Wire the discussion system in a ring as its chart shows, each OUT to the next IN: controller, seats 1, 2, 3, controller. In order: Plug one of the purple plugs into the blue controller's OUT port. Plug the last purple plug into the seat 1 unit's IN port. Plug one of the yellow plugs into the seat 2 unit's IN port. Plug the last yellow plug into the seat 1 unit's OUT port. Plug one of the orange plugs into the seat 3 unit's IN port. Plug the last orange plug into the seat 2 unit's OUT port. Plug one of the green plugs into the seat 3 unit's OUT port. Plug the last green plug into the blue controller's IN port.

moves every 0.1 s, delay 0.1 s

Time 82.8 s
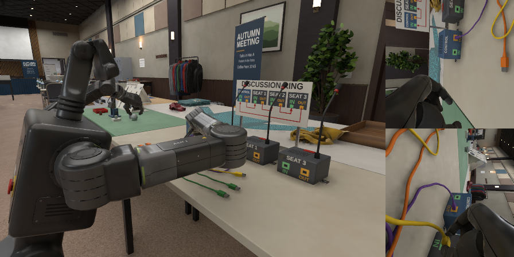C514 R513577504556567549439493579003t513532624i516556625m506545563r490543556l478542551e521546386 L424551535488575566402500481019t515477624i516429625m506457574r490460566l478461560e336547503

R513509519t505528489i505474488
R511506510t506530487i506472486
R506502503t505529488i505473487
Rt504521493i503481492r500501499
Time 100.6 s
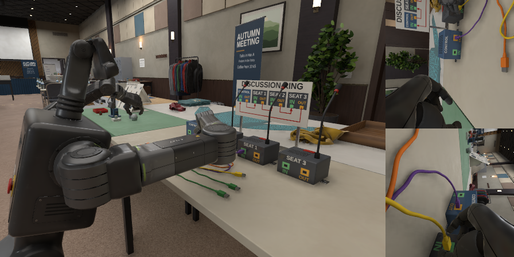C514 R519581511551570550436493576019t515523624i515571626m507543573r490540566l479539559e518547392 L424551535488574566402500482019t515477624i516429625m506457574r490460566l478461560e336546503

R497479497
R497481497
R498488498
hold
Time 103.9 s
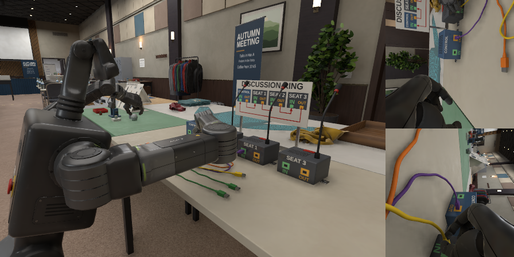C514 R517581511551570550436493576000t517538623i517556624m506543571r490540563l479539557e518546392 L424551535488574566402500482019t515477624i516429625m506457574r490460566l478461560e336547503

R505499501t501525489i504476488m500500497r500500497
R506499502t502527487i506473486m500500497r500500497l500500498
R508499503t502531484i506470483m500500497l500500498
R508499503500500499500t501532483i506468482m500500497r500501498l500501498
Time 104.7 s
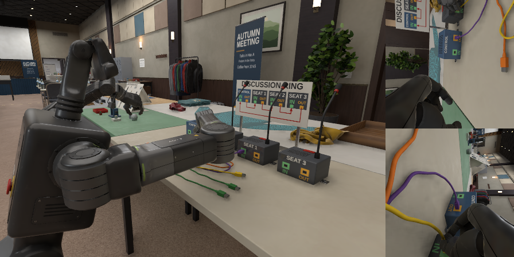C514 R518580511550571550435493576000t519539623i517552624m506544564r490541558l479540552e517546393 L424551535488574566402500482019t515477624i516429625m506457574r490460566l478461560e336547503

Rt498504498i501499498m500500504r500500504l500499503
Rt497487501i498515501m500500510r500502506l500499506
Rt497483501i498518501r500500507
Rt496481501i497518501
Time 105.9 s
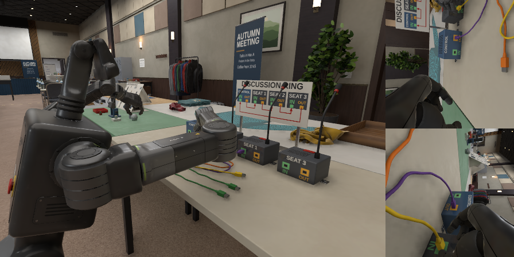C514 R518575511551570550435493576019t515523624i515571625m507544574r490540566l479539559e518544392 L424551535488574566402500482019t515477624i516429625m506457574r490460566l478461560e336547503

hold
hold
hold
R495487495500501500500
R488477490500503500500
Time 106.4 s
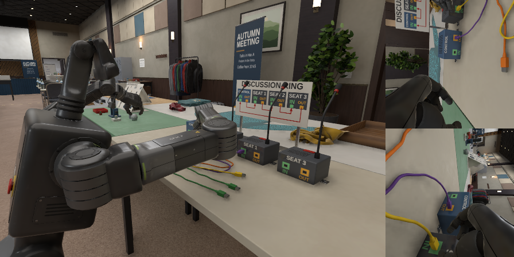C514 R518573510551570550435493576019t515523624i515571625m507544574r490540566l479539560e518542392 L424551535488574566402500482019t515477624i516429625m506457574r490460566l478461560e336547503

R479470482500509500500e501472491
R476474474500515500500e500468491
R486483466500519500500
R501493460500521500500
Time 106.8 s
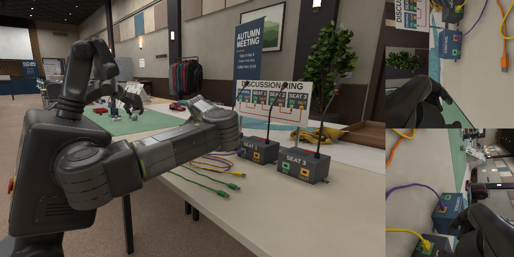C514 R510564503557570543446493584019t515523624i515571625m507544574r490540566l479539560e519532387 L424551535488574566402500482019t515477624i516429625m506457574r490460566l478461560e336547503

R516501455500522501500
R521504453500523501500
R524505452500523501500e510496475
R523505452500522500500e508495477
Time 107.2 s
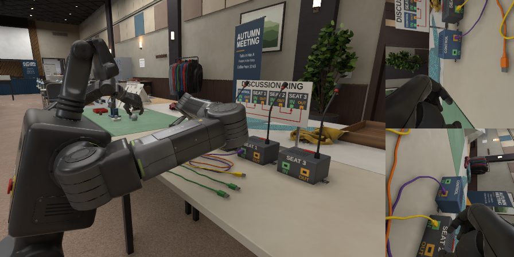C514 R516564486566571525471493596019t515523624i515571625m507544574r490540566l479539560e523531377 L424551535488574566402500482019t515477624i516429625m506457574r490460566l478461560e336547503

R524505452499522500500e507496478
R524507452499522500500e507499479
R525506452499523500500e506499480
R525507451499522500500e506501479
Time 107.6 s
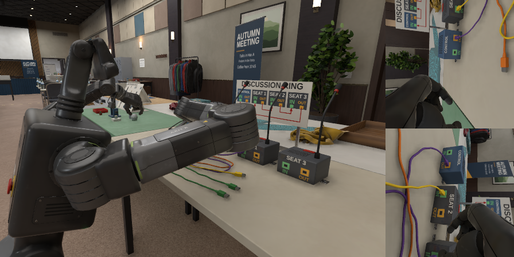C514 R524566470570571508496493600019t515523624i515571625m507544574r490540566l479539560e526530370 L424551535488574566402500482019t515477624i516429625m506457574r490460566l478461560e336547503

R525508449499520500500e506502475
R524513446499518500500e507505470
R521517447500513500500e507508465
R518518452500509500500
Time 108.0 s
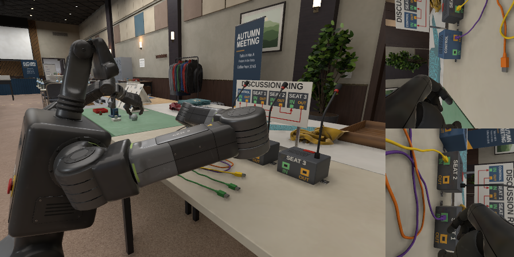C514 R534570451570570489522493597019t515523624i515571625m507544574r490540566l479539560e528530360 L424551535488574566402500482019t515477624i516429625m506457574r490460566l478461560e336546503

R513516461
R508512472
R503507484
hold
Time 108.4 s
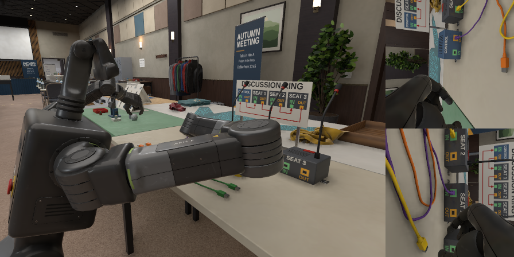C514 R540577435569570484529493595019t515523624i515571625m507544574r490540566l479539560e530535346 L424551535488574566402500482019t515477624i516429625m506457574r490460566l478461560e336547503

hold
hold
hold
R501507499
R501516498
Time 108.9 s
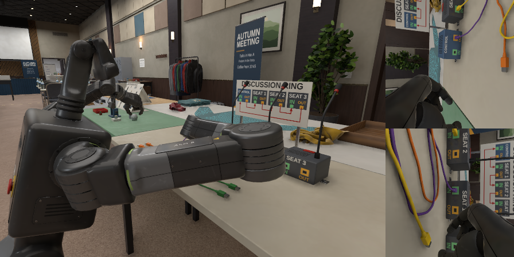C514 R540577434569570484529493595019t515523624i515571625m507544574r490540566l479539560e530535346 L424551535488575566402500482019t515477624i516429625m506457574r490460566l478461560e336547503

R500522498
R500521498
R500518499500500500500e501507503
R499515499
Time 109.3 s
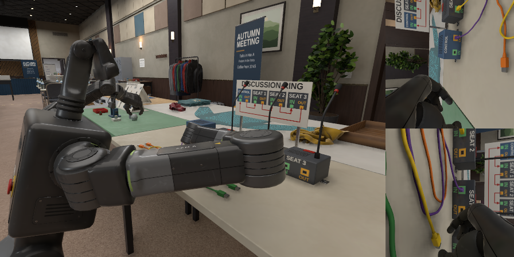C514 R540585434569570484529493595019t515523624i515571625m507544574r490540566l479539560e531540347 L424551535488574566402500482019t515477624i516429625m506457574r490460566l478461560e336547503

R499508499
hold
Rt501500500
Rt501502500i500497500
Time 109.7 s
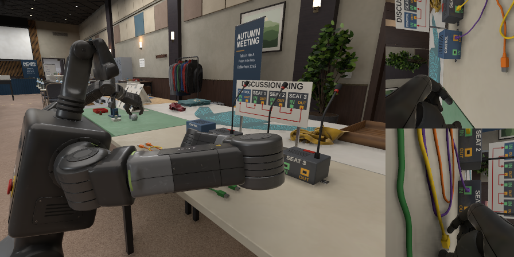C514 R540588434569570484529493595018t514524624i515571625m507544574r490540566l479539560e531540347 L424551535488574566402500482019t515477624i516429625m506457574r490460566l478461560e336547503

Rt501504500i500495500
Ri500495500
Rt501504500i500494500
Rt501504500i500495500
Rt502504500i501494500
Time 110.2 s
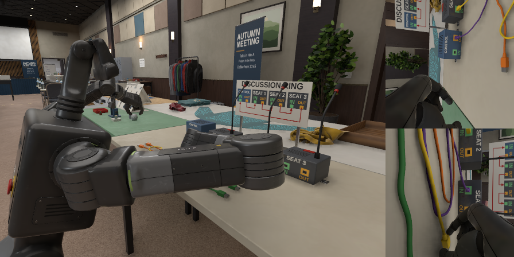C514 R540588434569571483529494595012t513527624i515565626m507544574r490540566l479539560e531540347 L424551535488574566402500482019t515477624i516429625m506457574r490460566l478461560e336547503

Rt502504500i501494500
Rt502504500i501494500
Rt501504500i500494500
Rt501505500
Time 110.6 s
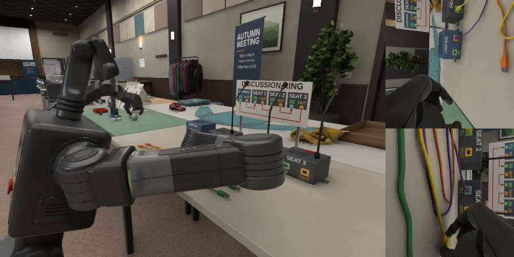C514 R540588434569570484529493595006t514530624i516559626m507544574r490540566l479539560e531540347 L424551535488574566402500482019t515477624i516429625m506457574r490460566l478461560e336547503

Rt502507498i501493497l500500499
Rt502513496i502487495m500500497r500500497l500500497
R501498499t502509497i502491496
R501491499m500500497r500500497
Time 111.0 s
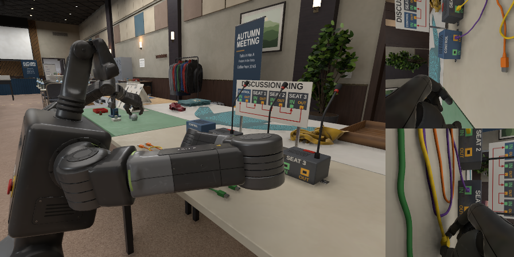C514 R540588434569571484529493595004t514531624i516556625m507544573r490540564l479539558e531540347 L424551535488574566402500482019t515477624i516429625m506457574r490460566l478461560e336547503

R500482499m500500497r500500497l501501498
R500474499m500500497l501501498
R499472499
R500481498m500500497r500500497l500500498
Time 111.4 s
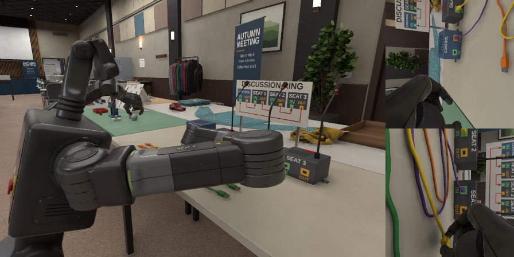C514 R540583434569570484529493595004t514531624i517557625m507544569r490540561l479540555e531538347 L424551535488574566402500482019t515477624i516429625m506457574r490460566l478461560e336547503

R500490499
hold
Rm500500497r500501498l500501498
hold
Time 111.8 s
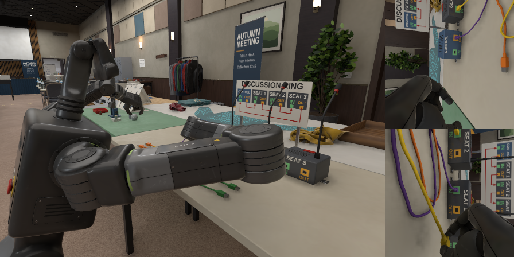C514 R540578434569571484529493595004t514531624i517557625m507544566r491540559l479540553e531536346 L424551535488574566402500482019t515477624i516429625m506457574r490460566l478461560e336547503

hold
R502499501500495500500m500501498r499501498l500501499
R504499504500490500500t502512497i502488496r499501499e499498490
R507499506500485500500t502513496
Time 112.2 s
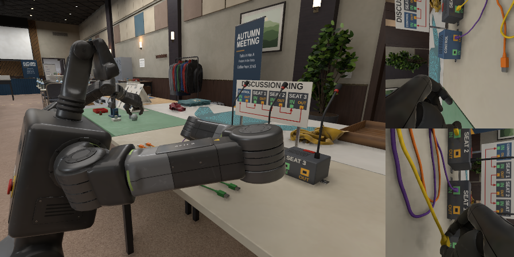C514 R540578434569571485528493596004t514531624i517557625m507544564r490541557l479541552e531536346 L424551535488574566402500482019t515477624i516429625m506457574r490460566l478461560e336547503

R507499508500482500500t502514496i502487495r500501499
R508499509500480500500t502516495i501485494
R508499510500479500500t502514496i501486495r500501499
R509499510500479500500t502517495i502484494
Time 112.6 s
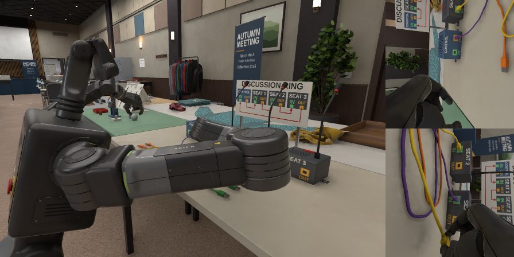C514 R543578439571570502503494600004t514532624i516556625m507545563r490543556l478542551e530537338 L424551535488574566402500482019t515477624i516429625m506457574r490460566l478461560e336547503

R509499509501479500500t503520493i504481492
R509499509501480500500t503523492i504477490
R510499509501479500500t503525490i502474487
R510499510500479500500t506526489i498472485e498492495
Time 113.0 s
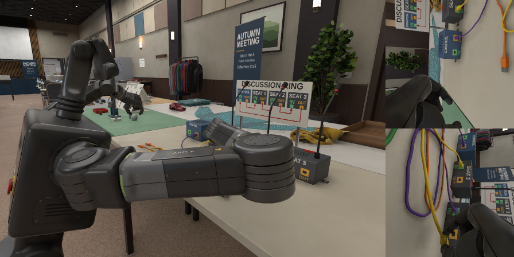C514 R546578443569570518480494598001t513534623i524555626m507545563r490543556l478542551e530538333 L424551535488574566402500482019t515477624i516429625m506457574r490460566l478461560e336547503

R510499510500479500500t510527488i502471484
R509498510500479500500t510525490i503474487
R510498511500480500500t510522492i504478490
R514500513500481500500t508525490i504476488
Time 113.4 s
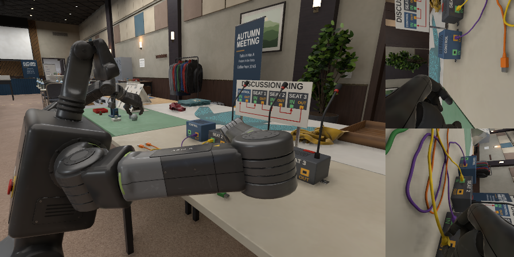C514 R550578448560570538452494587003t513533624i517556625m507545563r490543556l478542551e529534333 L424551535488574566402500482019t515477624i516429625m506457574r490460566l478461560e336547503

R517503515501483500500t506524491i504477490
R518505516501488500500t502520493i503481492
R516505513501494500500t502523491i503478490
R510503508t502521493i504480491
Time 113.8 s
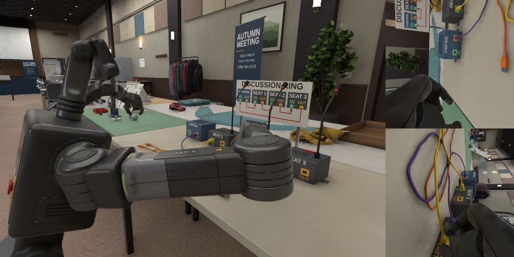C514 R556580455552570549437494577003t517532624i516556626m507545563r490543556l478542551e531541339 L424551535488574566402500482019t515477624i516429625m506457574r490460566l478461560e336547503

Rt501513496i503486495m500500499l500500499
hold
hold
Rt500514496
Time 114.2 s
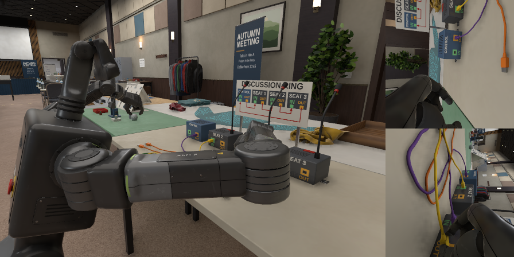C514 R558580456552570549436493577004t516532624i517557626m507545562r490543556l478542550e531542340 L424551535488574566402500482019t515477624i516429625m506457574r490460566l478461560e336547503

hold
hold
hold
hold
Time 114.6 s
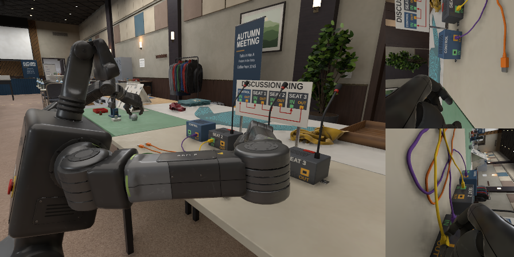C514 R558580456552570549436493577004t515532624i518557626m507545562r490543555l478542550e531542340 L424551535488574566402500482019t515477624i516429625m506457574r490460566l478461560e336547503

hold
hold
hold
hold
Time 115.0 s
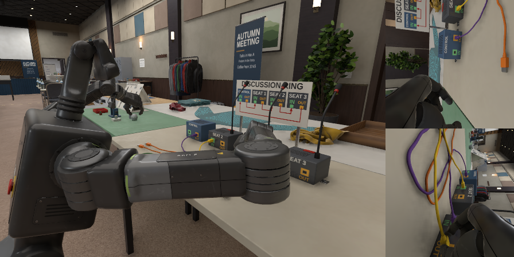C514 R558580456552570549436493577004t515532624i518557626m507545562r490543555l478542550e531542340 L424551535488574566402500482019t515477624i516429625m506457574r490460566l478461560e336547503

hold
hold
hold
hold
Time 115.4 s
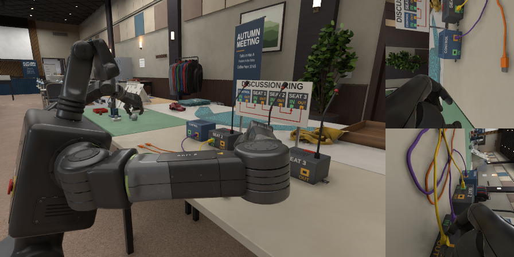C514 R558580456552570549436493577004t515532624i518557626m507545562r490543555l478542550e531542340 L424551535488574566402500482019t515477624i516429625m506457574r490460566l478461560e336547503

hold
hold
hold
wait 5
R501498500502500500500
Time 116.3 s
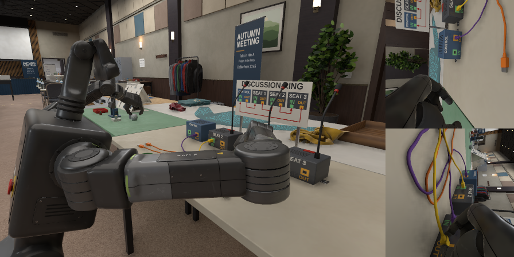C514 R558580456552570549436493577004t515532624i518557626m507545562r490543555l478542550e531542340 L424551535488574566402500482019t515477624i516429625m506457574r490460566l478461560e336547503

R502498501503500500500e500501501
R503499502t503513496m500500501l500500501
R503499503
R503499504
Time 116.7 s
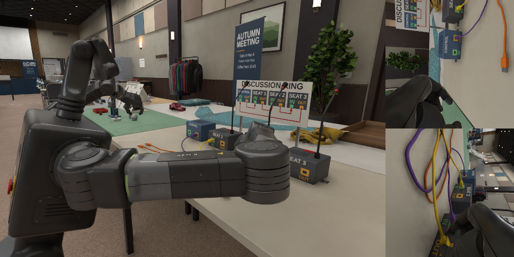C514 R559580457552569551436492576004t515532624i518557626m507545562r490543556l478542551e531543341 L424551535488574566402500482019t515477624i516429625m506457574r490460566l478461560e336547503

R504499503
R504499502
R504499502
hold
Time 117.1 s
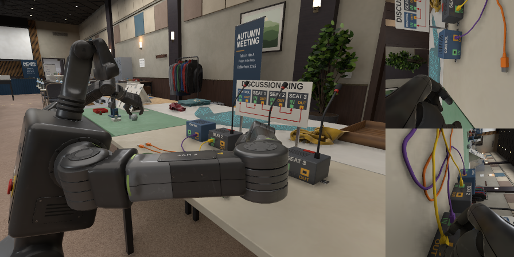C514 R560580459552569551436492576002t516533624i518556626m507545563r490543556l478542551e531543342 L424551535488574566402500482019t515477624i516429625m506457574r490460566l478461560e336547503

Rt501515495i501484493
Rt501518493i502480491
Rt501521492i503477489
Rt502524491i505475488
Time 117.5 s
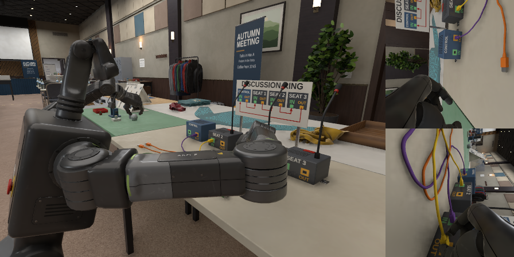C514 R560580459552569551436492576003t516533624i517556626m507545563r490543556l478542551e531543343 L424551535488574566402500482019t515477624i516429625m506457574r490460566l478461560e336547503

Rt502527489i504472485
Rt503529488i505471484
hold
hold
